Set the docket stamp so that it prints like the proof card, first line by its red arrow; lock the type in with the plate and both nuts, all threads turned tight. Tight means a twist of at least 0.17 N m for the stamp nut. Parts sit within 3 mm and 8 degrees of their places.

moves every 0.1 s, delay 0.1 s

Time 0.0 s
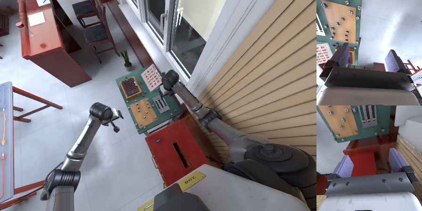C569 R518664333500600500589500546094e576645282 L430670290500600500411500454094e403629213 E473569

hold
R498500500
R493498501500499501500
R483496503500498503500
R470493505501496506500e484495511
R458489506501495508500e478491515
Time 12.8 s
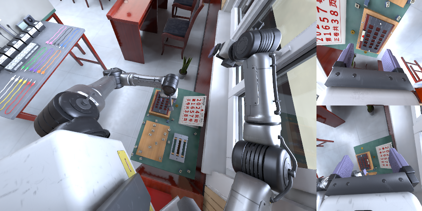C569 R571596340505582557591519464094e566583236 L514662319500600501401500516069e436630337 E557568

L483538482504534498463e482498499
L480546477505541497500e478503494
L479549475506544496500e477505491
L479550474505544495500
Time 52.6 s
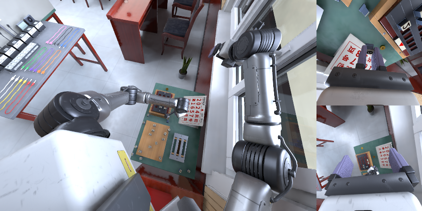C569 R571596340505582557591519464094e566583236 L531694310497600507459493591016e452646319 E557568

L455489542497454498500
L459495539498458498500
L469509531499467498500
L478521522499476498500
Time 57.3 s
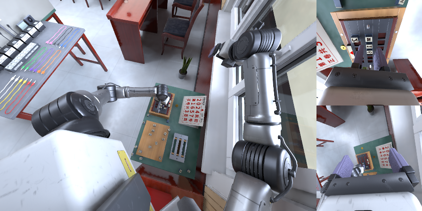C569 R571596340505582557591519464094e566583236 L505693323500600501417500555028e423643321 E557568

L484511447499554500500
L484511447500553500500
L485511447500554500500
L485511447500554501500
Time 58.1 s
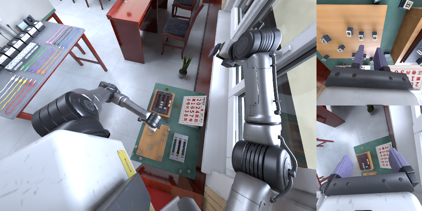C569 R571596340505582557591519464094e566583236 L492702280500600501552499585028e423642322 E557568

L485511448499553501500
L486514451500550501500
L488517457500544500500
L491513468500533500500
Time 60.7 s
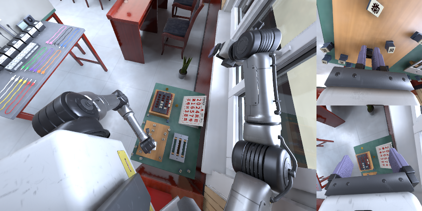C569 R571596340505582557591519464094e566583236 L483717249500600500600500493017e436651313 E557568

hold
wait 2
L500494500
L500488502
L502485510500501500500
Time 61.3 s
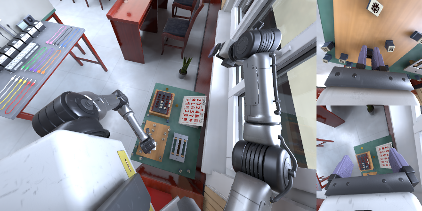C569 R571596340505582557591519464094e566583236 L483715249500600499600500493016e436651313 E557568

L505486520
L510486534500502500500
L513486545500503500500
L515485553500504500500
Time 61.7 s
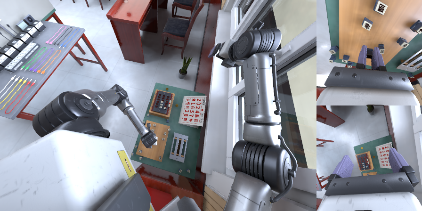C569 R571596340505582557591519464094e566583236 L486709259500600499600500491016e436646319 E557568

L516484557500504500500
L516483558500503500500
L516483558500503500500
L516483558501504500500
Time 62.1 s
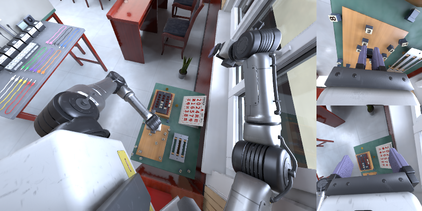C569 R571596340505582557591519464094e566583236 L493702282500600499599500486016e434634333 E557568

L517483558501504500500
L517483558500503500500
L516483558500503500500
L516483558500504500500
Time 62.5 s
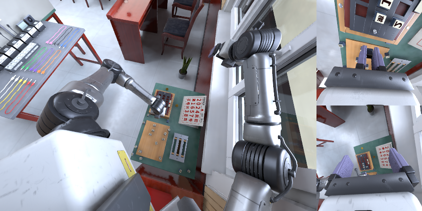C569 R571596340505582557591519464094e566583236 L499695306500600500598500481016e433621343 E557568

L516483557500504500500
L515484554500503500500
L513486549501503500500
L510494537
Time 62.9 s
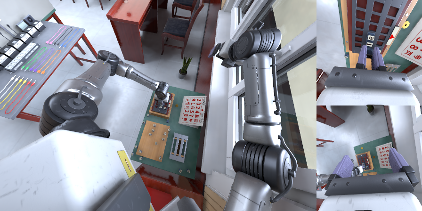C569 R571596340505582557591519464094e566583236 L506689329500600499597500476016e433612348 E557568

L507504524500502500500
L504518511e507504499
L501527504
L500525500
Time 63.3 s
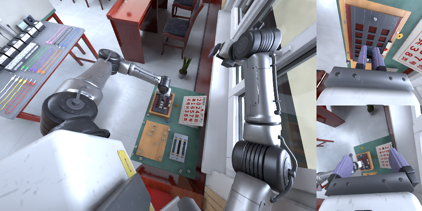C569 R571596340505582557591519464094e566583236 L508692338500600499596500473016e435610349 E557568

L500518499
L500509500
hold
hold
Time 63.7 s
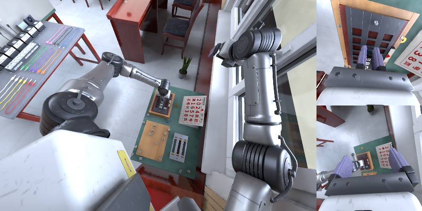C569 R571595340505582557591519464094e566583236 L508698338500600500596500473016e437614347 E557568

hold
hold
L501500499497500499500
L502501499492500496500
L502501500491500496500
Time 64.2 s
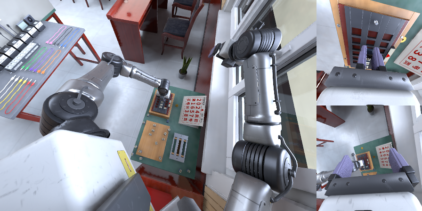C569 R571596340505582557591519464094e566583236 L509698338501600497596498473016e437614347 E557568

L500502500
L499503501
L498502502
L498501503502500500500
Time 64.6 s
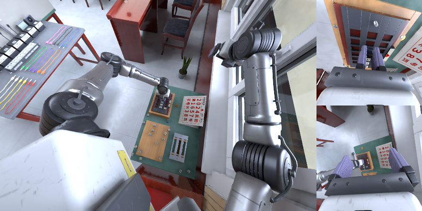C569 R571596340505582557591519464094e566583236 L509699338504599490596494473016e435614347 E557568

L499501502504500502500
L500501501506500503500
L500502500507500503500
L501503499506500502500
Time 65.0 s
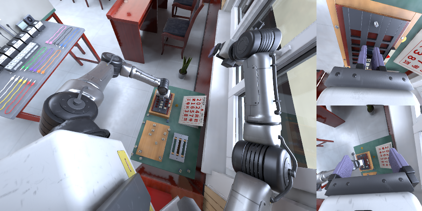C569 R571596340505582557591519464094e566583236 L508700338502600496596497473016e436614347 E557568

L501504499
L500503500
hold
hold
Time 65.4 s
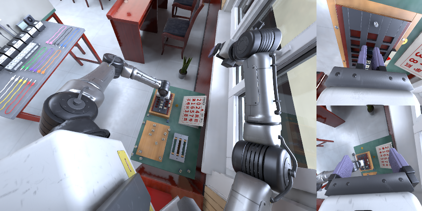C569 R571595340505582557591519464094e566583236 L509701338500600500596500473016e437615347 E557568

L500500500500500500510
L500500500500500500508
hold
hold
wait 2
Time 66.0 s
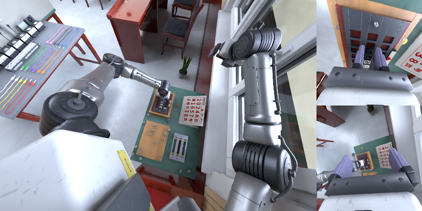C569 R571595340505582557591519464094e566583236 L509701338500600500596500473024e437615347 E557568

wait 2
L500494500
L500485499500500500504
L501474497500499500500
L502468491500497500500
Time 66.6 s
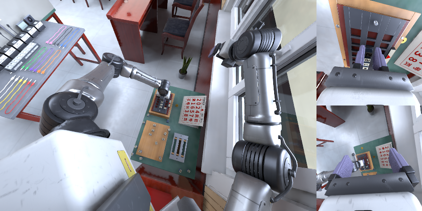C569 R571596340505582557591519464094e566583236 L509698338500600500596500473024e437614347 E557568

L504476479500494500500
L506490467500491500500
L509507453499488500500
L511517446499486500500
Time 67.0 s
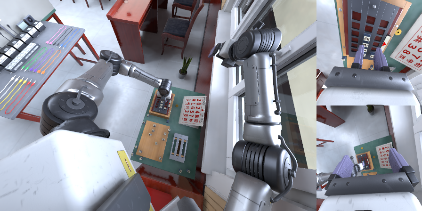C569 R571595340505582557591519464094e566583236 L510689330501600500598499481028e436612348 E557568

L511522442500485501500
L511522443500485501500
L511522444500485500500
L511523445500486500500
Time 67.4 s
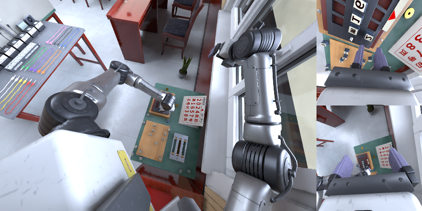C569 R571595340505582557591519464094e566583236 L515697307500600500600500501028e445625341 E557568

L510525448500487500500e522530471
L509526453500488500500
L507519467500491500500
L504511479500494500500
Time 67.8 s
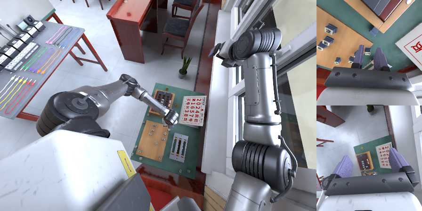C569 R571596340505582557591519464094e566583236 L519707286500600500598500521028e453638329 E557568

L502504491
hold
hold
hold
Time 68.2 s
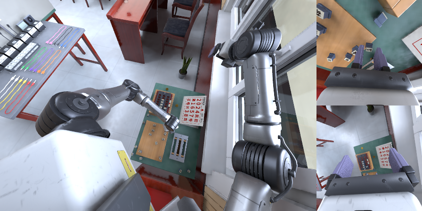C569 R571596340505582557591519464094e566583236 L520710280500600500597500526028e455641325 E557568

hold
L500503500
L501507500500501500500
L501512500
L501514500
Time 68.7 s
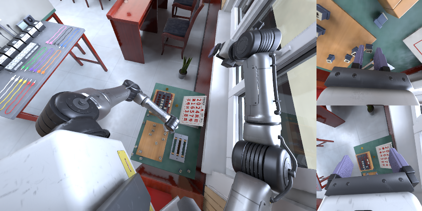C569 R571596340505582557591519464094e566583236 L520712280500600500597500525028e455641324 E557568

L500512500
L500508500
L500504500
hold
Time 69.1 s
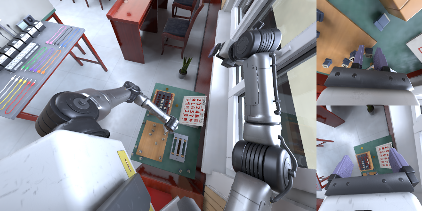C569 R571596340505582557591519464094e566583236 L520716280500600500597500525028e456643323 E557568

hold
L500500500500500499479
hold
hold
hold
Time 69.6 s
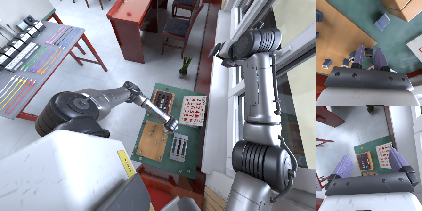C569 R571596340505582557591519464094e566583236 L520717280501600500597499525028e455643322 E557568

hold
hold
hold
hold
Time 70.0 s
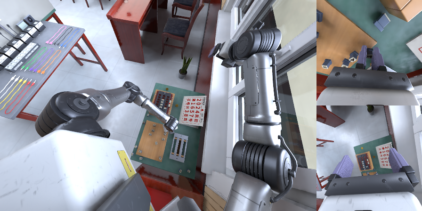C569 R571596340505582557591519464094e566583236 L520717280501600500597499525016e455643322 E557568

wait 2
L500493500
L500485500
L500472501
L500464502
L500466504500501501500
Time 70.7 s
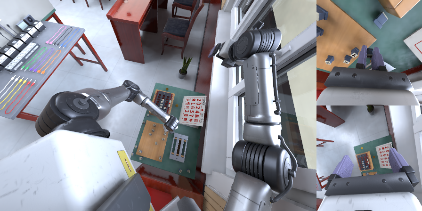C569 R571596340505582557591519464094e566583236 L520711280501600500597499525016e455641325 E557568

L499476509500503501500
L496484522499506500500
L494488536500509500500
L492488550500511500500
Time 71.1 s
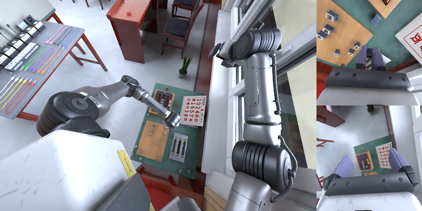C569 R571596340505582557591519464094e566583236 L520699284501600500598499521016e453636330 E557568

L491487557500513500500
L490486560500514500500
L489487560500514500500
L490486560500514500500
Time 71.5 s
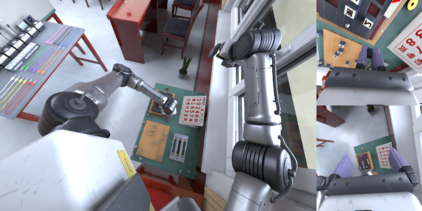C569 R571596340505582557591519464094e566583236 L516694307501600500600499503016e445624341 E557568

L491486560500514500500
L491487557500514500500
L492489552501512500500
L493496539501509500500
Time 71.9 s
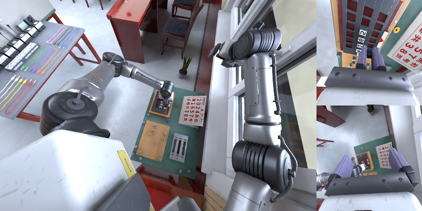C569 R571596340505582557591519464094e566583236 L512689331501600499599499483016e437613348 E557568

L496505526500506500500
L498518512
L500527503500501500500
L500526499
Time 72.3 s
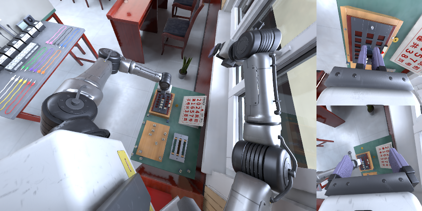C569 R571596340505582557591519464094e566583236 L510690344500600499596499474016e436610349 E557568

L500518499
L500508500
hold
hold
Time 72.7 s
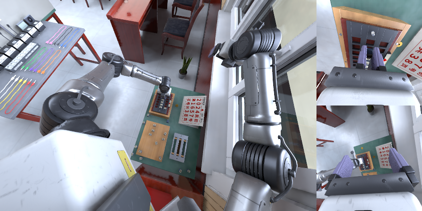C569 R571596340505582557591519464094e566583236 L510698343500600499596499473016e438614347 E557568

hold
hold
L500501500497500499500
L501501500493500497500
L501502501492500497500
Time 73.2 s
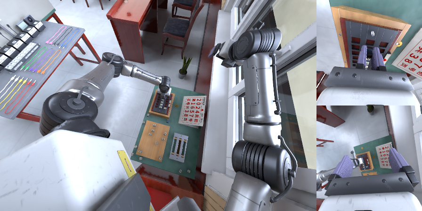C569 R571596340505582557591519464094e566583236 L510699343501600497596498473016e437614347 E557568

L500503501495500498500
L499503501
L498502502
L498501503501500500500
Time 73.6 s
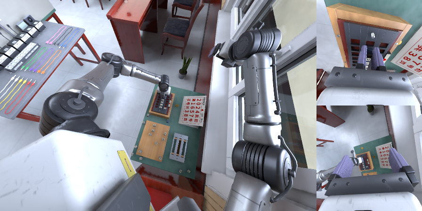C569 R571596340505582557591519464094e566583236 L510699343504599491596494474016e437614347 E557568

L499500503504500502500
L500501502507501503500
L500502500507500503500
L501503500506500502500
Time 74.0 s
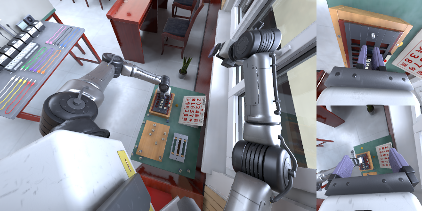C569 R571596340505582557591519464094e566583236 L510700344501600496596498473016e437614347 E557568

L501503500
L501503500
hold
hold
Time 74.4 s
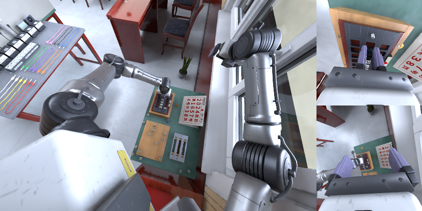C569 R571596340505582557591519464094e566583236 L510701343500600500596500473016e438615347 E557568

L500501500500500500510
L500501500500500500508
hold
L500500500
hold
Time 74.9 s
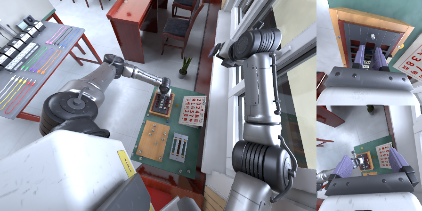C569 R571596340505582557591519464094e566583236 L510701343500600500596500473026e439616346 E557568

hold
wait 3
L500493500
L500485500500500500508
L500477499e496486507
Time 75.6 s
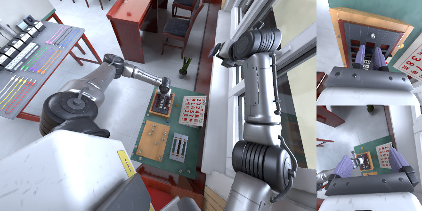C569 R571596340505582557591519464094e566583236 L510700343500600500596500473024e438615347 E557568

L501476495
L503486483500501500500
L505499469
L507508452
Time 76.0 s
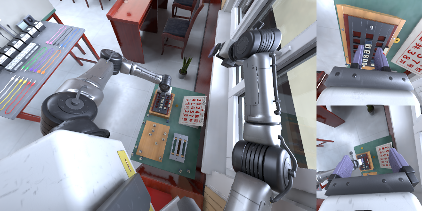C569 R571596340505582557591519464094e566583236 L511692341500600500596500473032e437611349 E557568

L509510442500501500500
L510511437500502500500
L510511437
L509510440500502500500
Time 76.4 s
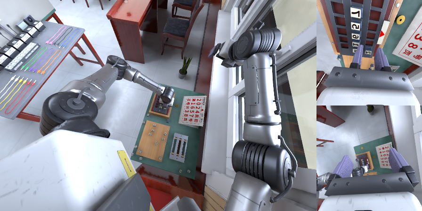C569 R571596340505582557591519464094e566583236 L514695319500600500596500471032e443619345 E557568

L508510447
L505514462
L503519477
L501527490
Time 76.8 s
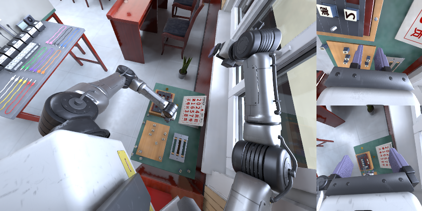C569 R571596340505582557591519464094e566583236 L517700297500600500595500469032e451628338 E557568

L500533497
L500529500
L500520500
L501509501500501500500
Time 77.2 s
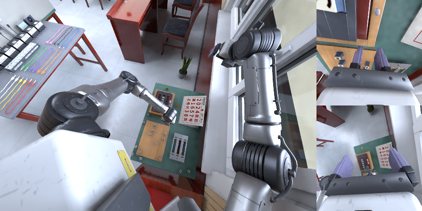C569 R571596340505582557591519464094e566583236 L517712294500600500595500469032e453634333 E557568

hold
L500500500
hold
hold
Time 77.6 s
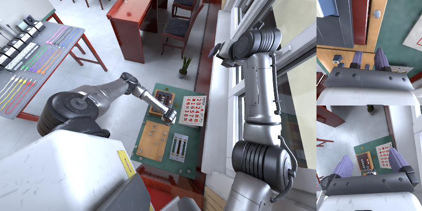C569 R571596340505582557591519464094e566583236 L518715294500600500595500468032e453635332 E557568

L500495500500500501500
L501490501501499503500
L503488501502499507500
L505491500504499512500
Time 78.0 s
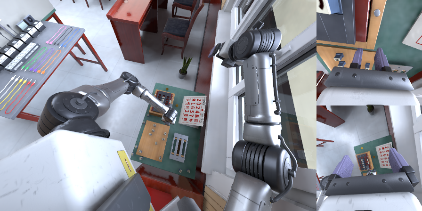C569 R571596340505582557591519464094e566583236 L518712295497600501595503469032e454634332 E557568

L506496500506499519500
L508500499507498524500
L508505499507498525500
L507507499507498522492
